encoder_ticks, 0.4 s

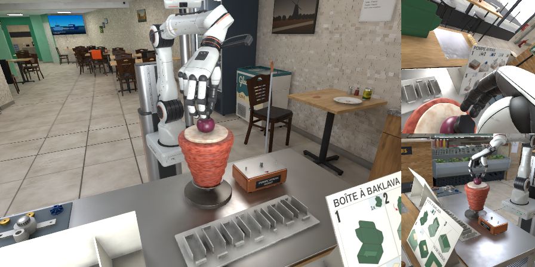R joints -8 -9 99 -61 90 42, 539 -49 333, -1 -1 -100, 54 -84 0, 50, tips 21 31 177, 34 102 178, 9 102 178, -14 57 94, -31 56 84. Torso joints 468. Camera 1181 -394 571, -82 41 -40, 46 89 -4
1960,1948,3170,1351,3078,2527,50,21,31,177,34,102,178,9,102,178,-14,57,94,-31,56,84,468

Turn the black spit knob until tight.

2082,1854,3258,1688,2786,2110,50,21,30,177,34,103,179,9,102,178,-14,57,93,-29,55,84,468
